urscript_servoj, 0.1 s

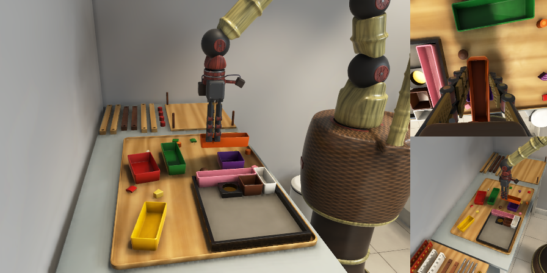R joints -24 14 26 95 -1 44 9, 535 226 989, 0 -1 -100, 28 -96 1, 37. Torso joints 245. Base. Camera 422 1164 1379, 13 -91 -39, -99 -15 3
servoj([-0.4246, 0.2442, 0.4625, 1.6624, -0.0172, 0.7718, 0.1524])
rq_move(183)
set_torso([0.245])
set_base([0.000, 0.000, 0.0000])

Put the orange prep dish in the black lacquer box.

servoj([-0.5404, 0.2484, 0.4638, 1.6573, -0.0075, 0.7721, 0.2443])
rq_move(194)
set_base([0.000, 0.000, 0.0001])
